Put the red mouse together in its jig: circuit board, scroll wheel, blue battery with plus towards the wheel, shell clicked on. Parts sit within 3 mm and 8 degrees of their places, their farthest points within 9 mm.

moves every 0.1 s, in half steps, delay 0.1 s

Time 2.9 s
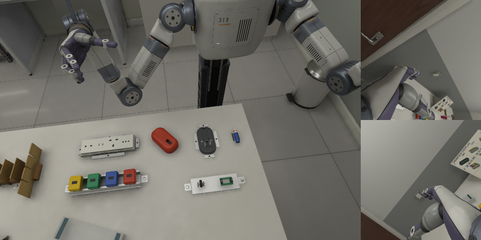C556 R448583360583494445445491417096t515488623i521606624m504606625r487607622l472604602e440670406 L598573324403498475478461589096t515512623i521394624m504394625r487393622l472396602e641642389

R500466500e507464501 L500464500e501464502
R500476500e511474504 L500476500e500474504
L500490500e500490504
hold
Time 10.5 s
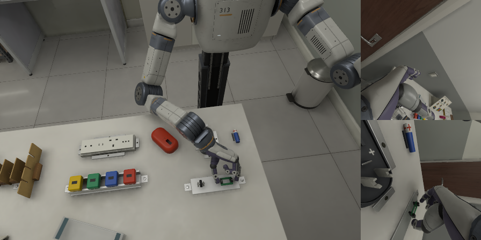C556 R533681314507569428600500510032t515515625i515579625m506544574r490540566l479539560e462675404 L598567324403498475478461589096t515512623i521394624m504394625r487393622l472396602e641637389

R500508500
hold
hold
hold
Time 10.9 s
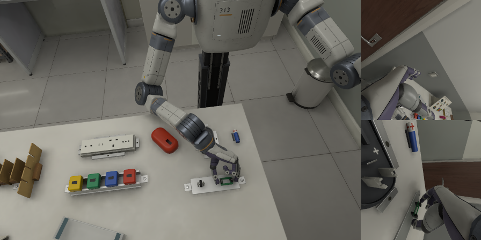C556 R533682314507569428600500510032t515515625i515579625m506544574r490540566l479539560e462676405 L598567324403498475478461589096t515512623i521394624m504394625r487393622l472396602e641637389

Rt500506500i500495500
hold
Rt500506500i500495500
Rt500505500i500496500
Rt500500499i499500500
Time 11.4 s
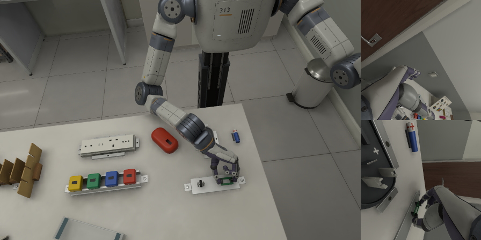C556 R533682314507569428600500510024t515520625i515574625m506544574r490540566l479539560e462676405 L598567324403498475478461589096t515512623i521394624m504394625r487393622l472396602e641637389

Rt500504499i500496499m500500499r500500499l500500499
Rt500506499i500493499m500500497r500500497l500500497
Rl501500497
Rt500507499m500500497r500500497
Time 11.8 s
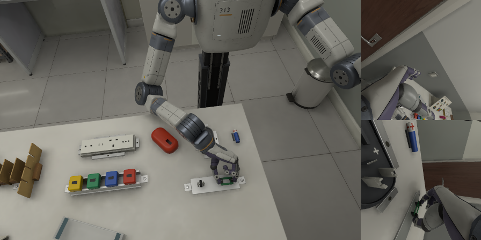C556 R533682314507569428600500510023t515521624i515573625m506544572r490540564l479539557e462676405 L598567324403498475478461589096t515512623i521394624m504394625r487393622l472396602e641637389

Ri501493499m500500497r500500497l501501497
Rm500500497r500500497
Rm500500497r500500497l500500498
Rm500500497r500501497l500501498
R500498500
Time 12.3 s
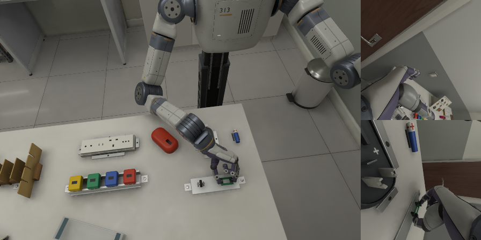C556 R533682314507569428600500510023t515521624i515573625m506544567r491540559l479540554e462676405 L598567324403498475478461589096t515512623i521394624m504394625r487393622l472396602e641637389

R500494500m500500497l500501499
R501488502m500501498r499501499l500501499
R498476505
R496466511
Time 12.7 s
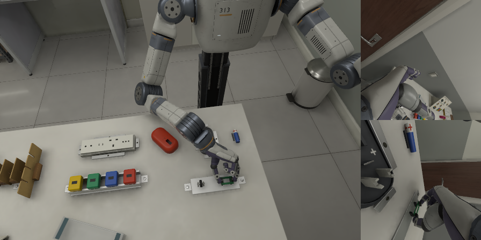C556 R533679315507569428600500510023t515521624i515573625m506545564r490541558l479541552e461675404 L598568324403498475478461589096t515512623i521394624m504394625r487393622l472396602e641637389

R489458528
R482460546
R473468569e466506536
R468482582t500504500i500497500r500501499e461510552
